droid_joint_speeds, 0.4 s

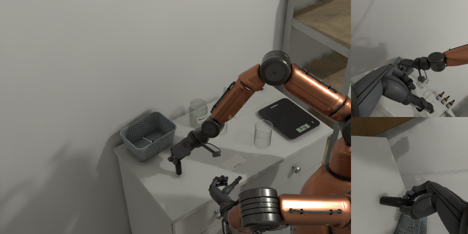R joints -2 52 -6 95 9 -12 -68, 627 -153 938, 31 -33 -89, 75 67 2, 12, tips 12 25 104, 20 50 106, 5 50 105, -8 36 47. L joints 16 58 7 120 -74 -66 81, 436 -28 1017, -17 -99 -1, -99 17 0, 30, tips 21 11 103, 17 -30 90, 5 -32 88, -8 -30 85. Torso joints 183. Camera 318 1041 2218, 19 -73 -66, -98 -21 -5

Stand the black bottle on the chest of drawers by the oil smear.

[0.02, 0.03, 0.01, -0.01, -0.01, -0.02, 0.00, 1.00, 0.000, 0.000, 0.000, 0.000, 0.000, 0.000, 0.000, 0.000, 0.000, 0.000, 0.000, 0.000, 0.00, 0.00, 0.00, 0.00, 0.00, 0.00, 0.00, 0.64, 0.000, 0.000, 0.000, 0.000, 0.000, 0.000, 0.000, 0.000, 0.000, 0.000, 0.000, 0.000, 0.000]
